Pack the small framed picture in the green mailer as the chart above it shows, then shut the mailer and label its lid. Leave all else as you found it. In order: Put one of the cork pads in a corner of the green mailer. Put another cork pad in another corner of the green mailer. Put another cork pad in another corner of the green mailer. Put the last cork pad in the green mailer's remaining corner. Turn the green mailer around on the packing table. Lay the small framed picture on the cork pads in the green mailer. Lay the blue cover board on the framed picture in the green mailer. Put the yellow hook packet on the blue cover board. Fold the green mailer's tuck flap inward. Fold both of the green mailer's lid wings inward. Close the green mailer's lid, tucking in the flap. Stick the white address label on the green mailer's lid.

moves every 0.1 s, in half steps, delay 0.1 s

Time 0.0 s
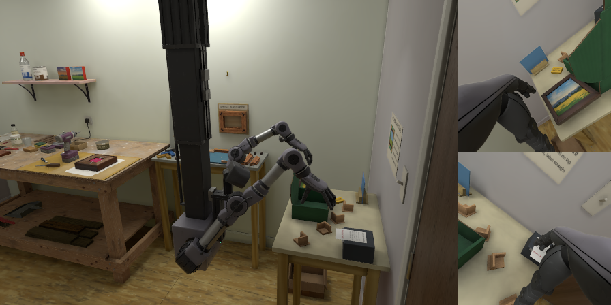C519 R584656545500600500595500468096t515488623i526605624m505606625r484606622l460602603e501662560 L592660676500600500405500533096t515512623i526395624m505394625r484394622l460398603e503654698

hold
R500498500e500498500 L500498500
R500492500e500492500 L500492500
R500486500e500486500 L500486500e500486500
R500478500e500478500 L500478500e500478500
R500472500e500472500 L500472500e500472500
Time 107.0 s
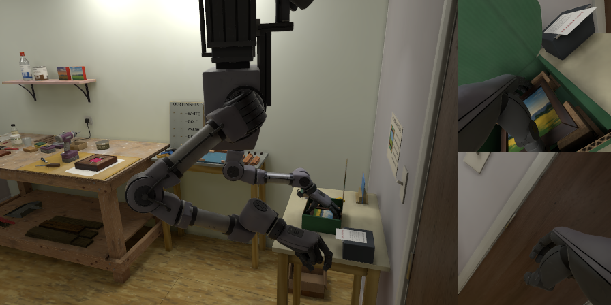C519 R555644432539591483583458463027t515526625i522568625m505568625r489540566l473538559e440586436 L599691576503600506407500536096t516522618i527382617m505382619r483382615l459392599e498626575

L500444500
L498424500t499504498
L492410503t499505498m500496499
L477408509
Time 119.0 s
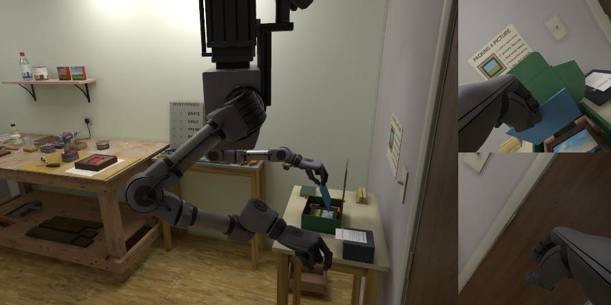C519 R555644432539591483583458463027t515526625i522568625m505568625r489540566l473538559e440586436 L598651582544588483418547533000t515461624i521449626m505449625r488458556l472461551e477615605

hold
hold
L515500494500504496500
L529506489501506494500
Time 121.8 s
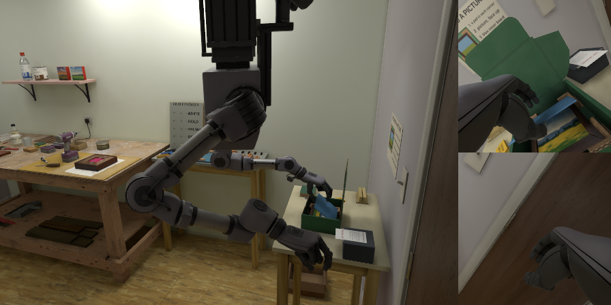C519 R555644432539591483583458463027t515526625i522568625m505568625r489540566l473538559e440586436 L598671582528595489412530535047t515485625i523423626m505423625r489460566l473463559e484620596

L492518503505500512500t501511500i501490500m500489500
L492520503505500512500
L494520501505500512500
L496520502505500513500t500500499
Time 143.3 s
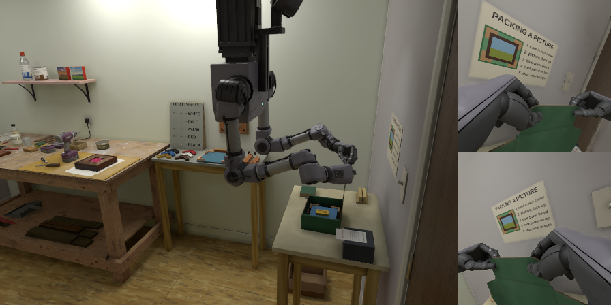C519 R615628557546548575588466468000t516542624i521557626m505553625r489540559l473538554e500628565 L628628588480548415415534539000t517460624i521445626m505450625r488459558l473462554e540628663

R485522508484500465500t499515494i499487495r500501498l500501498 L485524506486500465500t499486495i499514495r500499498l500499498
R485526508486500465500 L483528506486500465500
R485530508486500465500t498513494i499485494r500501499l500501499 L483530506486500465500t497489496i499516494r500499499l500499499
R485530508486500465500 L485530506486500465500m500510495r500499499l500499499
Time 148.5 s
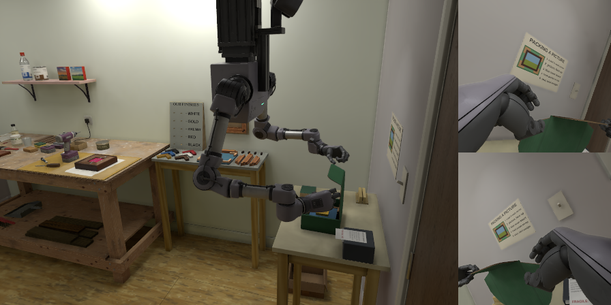C519 R593642538553524581583466456027t515526624i522568625m505568626r489540566l473538560e473618531 L627637616489533406412540525028t515475624i522432625m505432625r489460566l473462559e542618706

R510526481534504512500 L519534510481500530500
R514534478536502512500 L517536510481502530500
R516540478535500510500 L517538508481504530500
R523536487529500507500 L519540506483504530500
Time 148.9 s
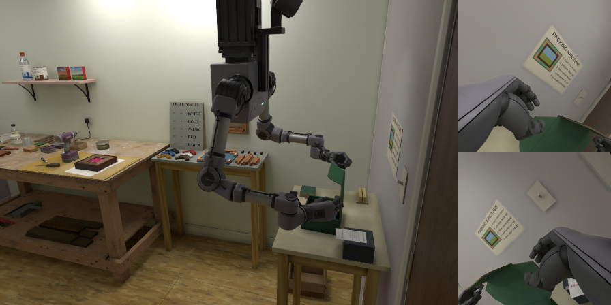C519 R595647533553507585585487449027t515526624i522568625m505568626r489540566l473538560e478620532 L631644618482516403405521521028t515475624i522432625m505432625r489460566l473462559e547619703

R528532501523502506500 L517542504483506530500
R521520506513502505500 L509536493484506524500
R508508503 L504530479486504520500
L498518480
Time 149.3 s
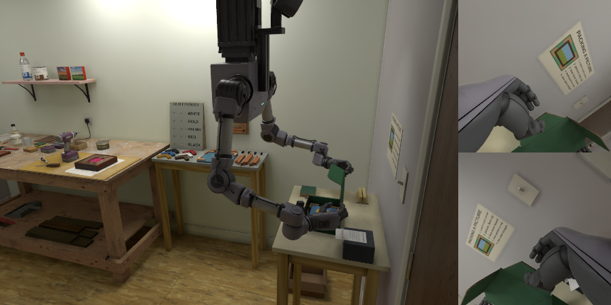C519 R600653533553494585585500447027t515526624i522568625m505568626r489540566l473538560e486623534 L634651618477499403403504523028t515475624i522432625m505432625r489460566l473462559e553621697

L499506492498502504500
hold
hold
hold
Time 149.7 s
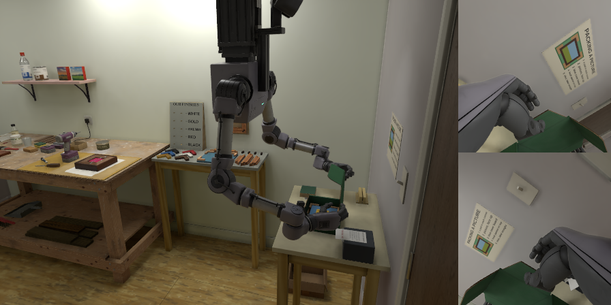C519 R600653533553495585585500447027t515526624i522568625m505568626r489540566l473538560e486623534 L634653616476495403403500524028t515475624i522432625m505432625r489460566l473462559e554622693

hold
R511500507500494500500 L497500490500498500500
R522498516500490500500 L496498478500496500500
R529496525500492500500 L492498465500496500500
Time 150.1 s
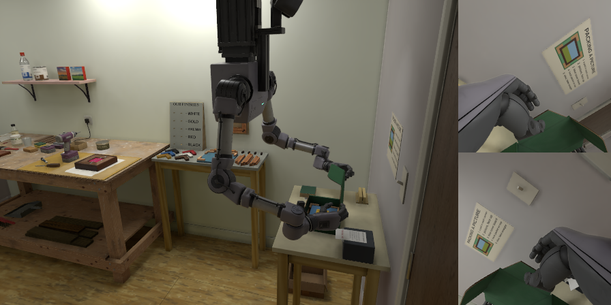C519 R600653533552495585585500448027t515526624i522568625m505568626r489540566l473538560e487623534 L634653615476495403403500524028t515475624i522432625m505432625r489460566l473462559e553622693

R526496533500496500500 L492498461500496500500
R519498530 L490500467500498500500
R514498523 L493498477
hold
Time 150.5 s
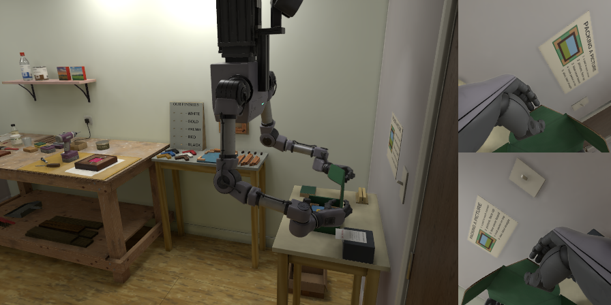C519 R605653539548495587587500451027t515526624i522568625m505568626r489540566l473538560e492625538 L632653608478495402402500522028t515475624i522432625m505432625r489460566l473462559e550624688

L500500496
hold
R500500500t500503500i500497500m500496499 Lt500498500i500503500m500504500
Rt500504500i500496500m500494499 Lt500496500i500504500m500505500
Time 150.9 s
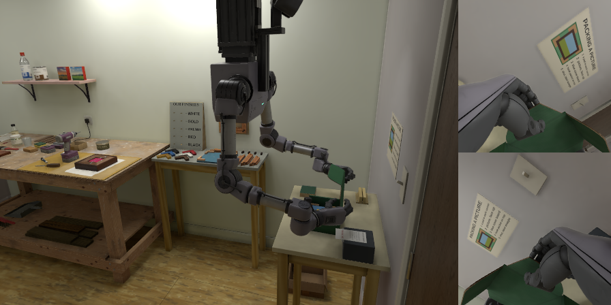C519 R606653541548495587587500451027t515526624i522568625m505568626r489540566l473538560e493625540 L632653606478495403402500522028t515475624i522432625m505432625r489460566l473462559e550625686

Rt500504500i500496500 Li500504500m500505500
Rt500504500i500495500m500496500 Lt500497500i500504500m500505500
Rt500503500i500495500m500496500 Lt500497500i500504500m500505500
Rt500503500i500495500m500496500 Li500505500m500505500
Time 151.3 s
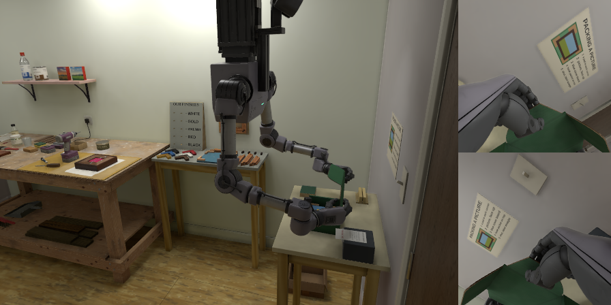C519 R606653541549495587587500451016t515531624i522562625m505562625r489540566l473538560e493625540 L632653606478495403402500522017t515470624i522437625m505439625r489460566l473462559e550625686

Rt500504500i500495500m500496500 Lt500497500i500505500m500505500
Rt500504500i500495500m500496500 Lt500497500i500505500m500505500
Rt500504500i500495500m500496500 Lt500497501i500505500m500505500
Rt500504500i500495500m500496500 Lt500497501i500505500m500505500
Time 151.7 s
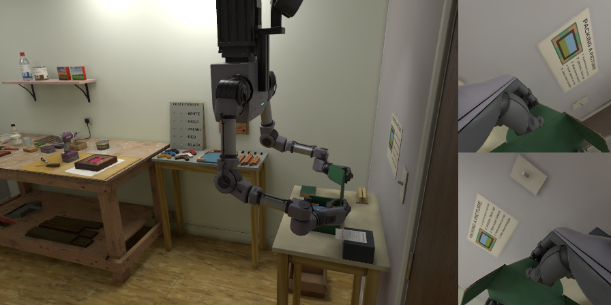C519 R606653541549495587587500451006t515535624i521556625m505557625r489540566l473538560e493625540 L632653606478495403402500522008t515467624i521443625m505445626r489460566l473462559e550625686

Rt500504500i500495500m500496500 Lt500496500i500505500m500500499
Rt500504500m500496500 Lt500494500
R498500500500504500500t500503499i500498499m500499499 L498500500500496500500t500494500
R496500502500512500500t501508497i500496498m500498498r500500498l500500498 L496500500500488500500t500495499i500503499m500504500
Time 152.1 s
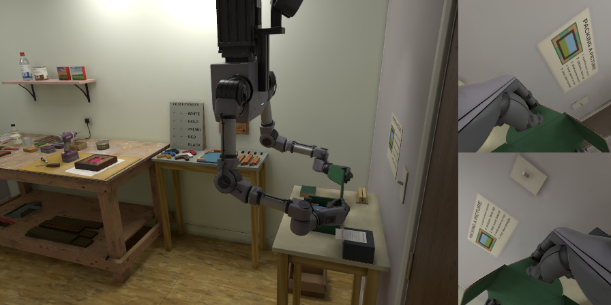C519 R606653540549495587587500451000t515537625i521552626m505553626r489540566l473538560e493625540 L632653606479495402402500521002t515463625i521448626m505446625r489460566l473462559e550625686

R492502505500518500500t501513495i500494497m500496497r500500497 L492500501500484500500t501492496i500506497m500506498r500500497l500500498
R492502505500520500500r500500497l500500497 L492500501500482500500t501488495i499509496m500508497
R492500505500520500500i499492497m500494497r500500497 L494500501500482500500i499507497r500500497l500500497
R490500505500520500500r500500497l500500498 L492500503500482500500t501487496r500500497
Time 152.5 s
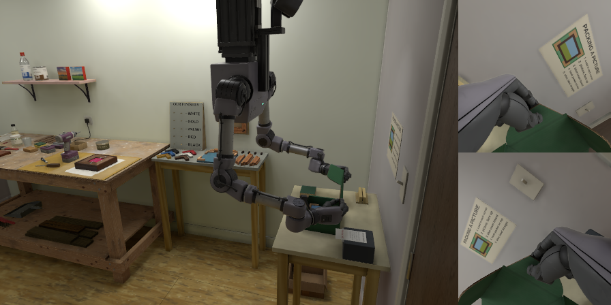C519 R606653541559495580580500440000t515539624i521553625m505553625r489540563l473538557e488625543 L631653606490495401400500510000t515462624i521449625m505448625r489460563l473462557e544625687

R490502505500520500500r500500497l500500498 L490500503500482500500l500500498
R492502505502522500500 L490500501498482500500r500500497l500500498
R491500507500522500500r500501497l500500498 L490500501498480500500
R491502507500522500500 L488500501500480500500t502488496m500507497r500499497l500499498
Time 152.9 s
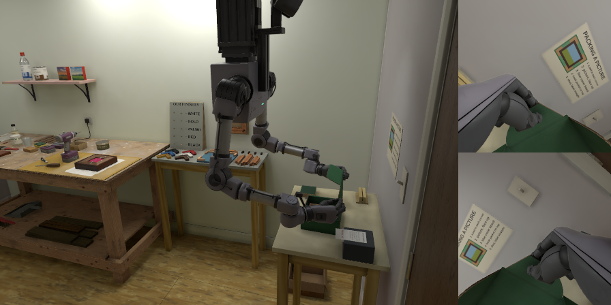C519 R604653542571495570570500429000t515539624i521552626m505554625r489541559l473538555e483626549 L630653607503495400400500497000t515462624i521448625m505448625r489460560l473462555e538625687

R491502507500520500500r500501498l500501498 L488500499500482500500
R491500509500520500500 L490500499500482500500i499508497r500499498l500499498
R487500513500516500500r500501498l500501498 L486500500500486500500
R486502518 L478500498r500499498l500499498
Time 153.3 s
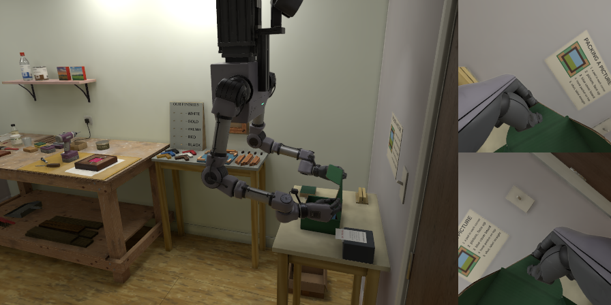C519 R602653543581495559559500419000t515540624i521553626m505554625r488542557l473539553e478625555 L628653607517495402401500483000t515462624i521448625m505447626r488458557l473461552e531625685

R486500522 L475500495
R487500526500500498500t502509497i499491497m500492497r500501500l500501499 L473500489498500500500
R489500531 L472500485t502490497m500509495r500499500
R495500533 L476500480
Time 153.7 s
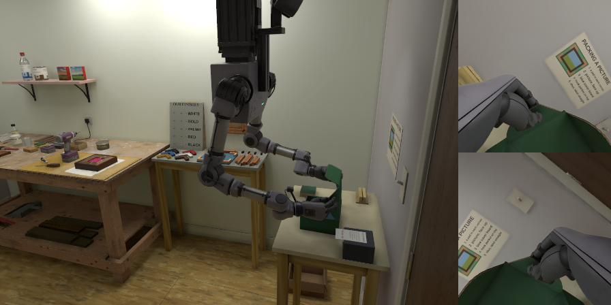C519 R599653546582495557557500418000t515540624i521553626m505554625r488543556l472540551e475625558 L623653607519495402402500481000t515461624i521448625m505447626r488458556l472460551e527624686

R499500530t500506498i500496498m500497498 L480500480t501494498i500504498m500504498
R501500526t500503499i500501500m500501500 L484500482t500498499i500499500m500499501r500501500
R503500524t500503499i500501500m500501500r500499500 L486500481t500498499i500499500
R504500520502498500500t500503499i500501500 L490500483t500498499i500499500m500501500
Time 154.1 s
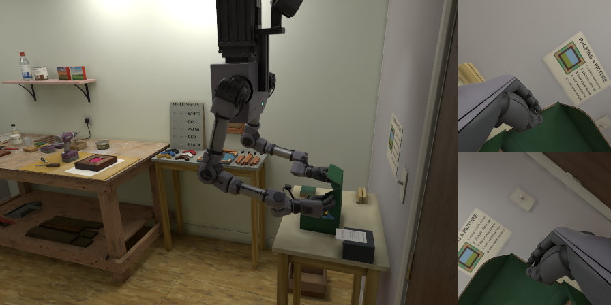C519 R598653551583495556556500417005t515535625i521555626m505557625r488543556l472540551e473624563 L620653604520495402402500480005t515465625i521446626m505444626r488457556l472460551e523624683

R504500516t500503499m500499500 L491500487t500497499m500502499
R500498516i500499499 L489498489t500497499i500500499m500502499
R498498516500494498500t500501498i500503499m500501499l500499501 L487498489500504498500t500499498i500497499m500499499
R498498518498492498500t500496498i501509498m500504499r500499505l500499504 L487498487500508498500t501503499i501491499m500495499r500501505l500501504
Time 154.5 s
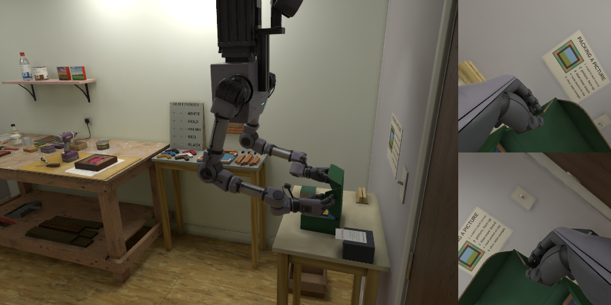C519 R597653553583495556556500417012t515532625i521558627m505561626r488542556l472540551e473624566 L618653603520495402402500480011t515468625i521443626m505440626r488458556l472460551e520624681

R502498516496486498500t501492498i501513498m500508499l500499504 L489498487502514496500t501508499i501487499m500492498l501502505
R503498514494478497500t501487499i502515498m500511500r500500506l500499505 L493498489503522494500t501513499i501485499m500489498r500501505l500502506
R505500512490472497500t500487501i501510500m500513500r500499505l500499505 L495498488507528491500t500513500i501489500m500488498r500501505l500501505
R505500512486468498500t500489501i501508501m500515500r500499505 L497500488509532489500t499511501i501492501m500487499r500501505
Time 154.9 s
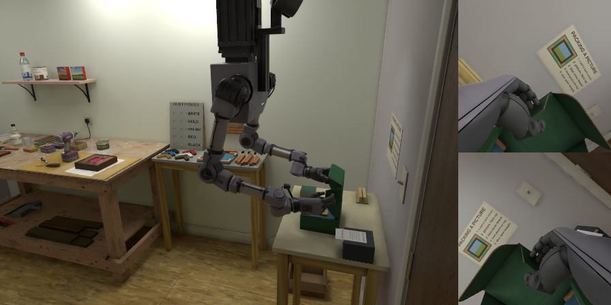C519 R597653556576497565564496424036t516522623i523573624m505572625r488542562l473538556e473624566 L615653601509497400401504491035t516478624i523428624m505427624r489459561l473462557e521624681

R505500510486466498500t500491501i501507501m500515499r500499503 L497500490509532487500t499510501i501493501m500486499
R505500508486466498500t500495500l500500501 L499500490507534487500t500506500i500495500m500494501
R506500503486470498500t500498500m500499500 L499500492507532489500t500502500i500497500m500501502
R504500502488472497500m500494501 L500502496509528491500
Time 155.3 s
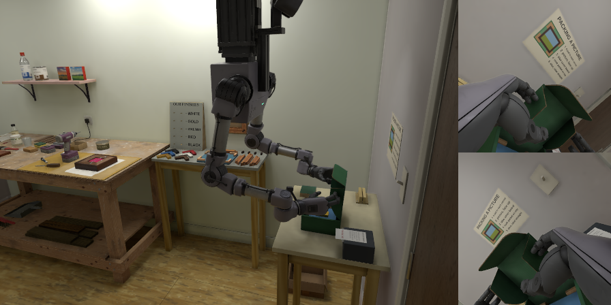C519 R597653559559503580580488441058t515512624i524582625m505589624r489540566l473538559e478625559 L614653599486503401402513514058t515488624i524417625m505414624r489460566l473462559e528625683

R498502496488472497500m500493502 L502502504509528489500m500503501
R490502485486470498500 L504502518509530489500i500502500
R487500473486470500500 L509500527509530489500m500501500
R486500465486468500500i500500501 L514500535509532489500i500503500
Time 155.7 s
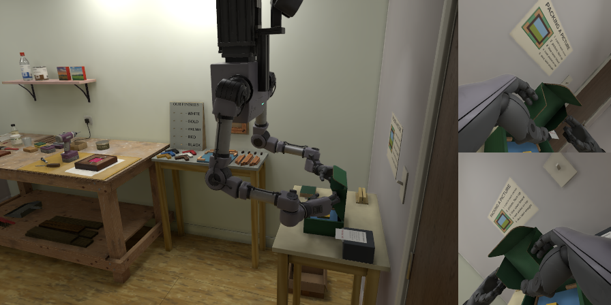C519 R595654557542511590590481461054t515512624i524581625m505581626r489540566l473538559e482626551 L614654602467511406408518535056t515488625i524416625m505418626r489460566l473462559e537625685

R492500461486468498500 L524500534509532489500
R503500455485468496500 L533500531509532487500i500502500
R515494452486470498500 L543494524509530487500
R527484451486472500500 L554484516509528489500
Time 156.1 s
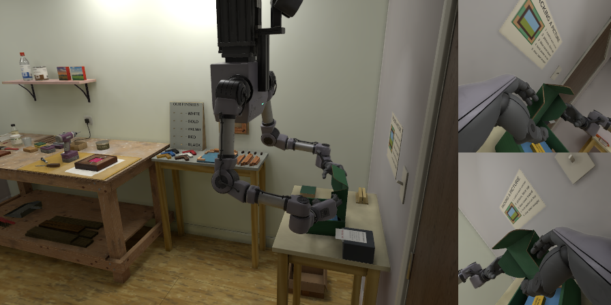C519 R594654548520520596596477484054t515512624i524582626m505581626r489540566l473538559e490624538 L618654609448520417420523556055t515488625i524419625m505418626r489460566l473462559e552624689

R539482454490480499500 L561482508505520493500
R546490459496490498500i500500499 L562490499504510496500
R548496475 L551496485
R548498497 L535498466500500500500
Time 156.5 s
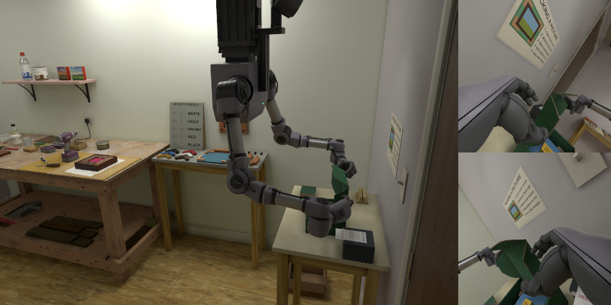C519 R602652539509525596597475497054t515512624i524581625m505581626r489540566l473538559e505621529 L631651610439526425429525566055t515488625i524419625m505418626r489460566l473462559e569621685

R539498510 L520500466
R519500508 L510500483
L502500498
hold
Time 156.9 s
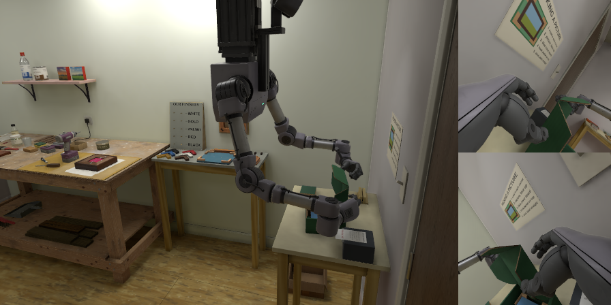C519 R608651540509525596597475497054t515512624i524582625m505581626r489540566l473538559e514620530 L635651605439525425429525566055t515488625i524419625m505418626r489460566l473462559e574620678

hold
hold
L493502507498494502500t500499500i500502500m500502500
L484502516496486504500t500495500i500505500m500506500
L473504527495476509500t500492500i499508500m500509500
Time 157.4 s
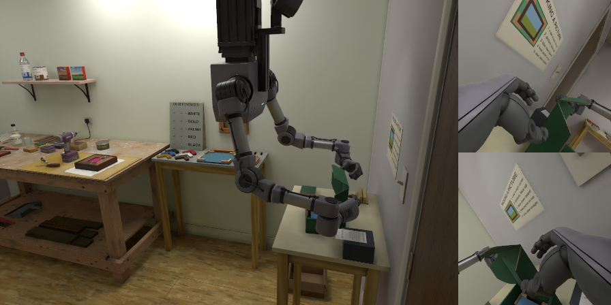C519 R608651540509525596597475497054t515512624i524582625m505581626r489540566l473538559e513620530 L634651605440525424428525565054t515488625i524419625m505419626r489460566l473462559e573620679

L465502532491468511500t500489500i499510500m500510500
L463502532489466511500t500490500i500505500m500505500
Rt500502500i500498500m500498499 L465504528489466509500t500496500i500505500m500505500
R500500500504506502500t500505500i499495500m500494499 L470504517491464509500t500500499i500501500m500501500
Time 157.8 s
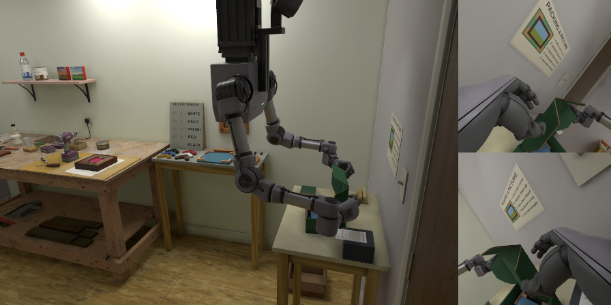C519 R608651540509525596597475497054t515512624i524582625m505581626r489540566l473538559e513620530 L628651611456517412414522547033t515477625i523429625m505429626r489460566l473462559e558622691

R500502498508514503500t500509500i499492500m500491500 L471504507491464511500t500496499i500504500m500504499
R496504500512524503500t500511500i499490500m500490500 L470506501489464511500t500499500i500501500m500501500
R496504500514530502500t500501500i500499500m500501500 L474506499489466511500t500497500i500502500m500502500
R496504502519532504500t500506499i500497500m500498499r500500499l500500499 L474504497489464511500t500500501i500499500m500499500
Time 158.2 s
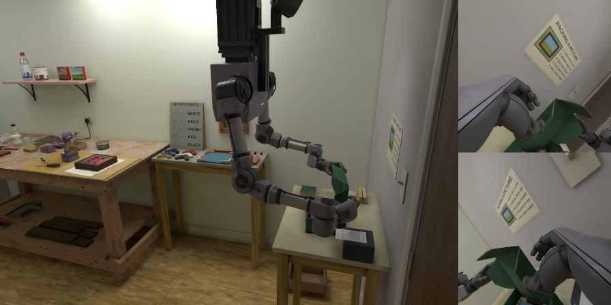C519 R608651540518521596596477487037t515520624i523573625m505572625r489540566l473538559e509622531 L623652613480508402404518522027t515474624i522432625m505433625r489460566l473462559e542622696

R496504502519532506500t499500500m500497500r500500501l500499500 L473504495491464511500
R496504504519532504500t500503500i500496500m500496500r500500501 L479504494491466509500t500501500
R496504504519532504500t500499500i500500501m500501500l500500501 L485502492491466509500
R498504504519534504500t501507499i500497499m500498499r500500499l500501499 L493502487489464511500
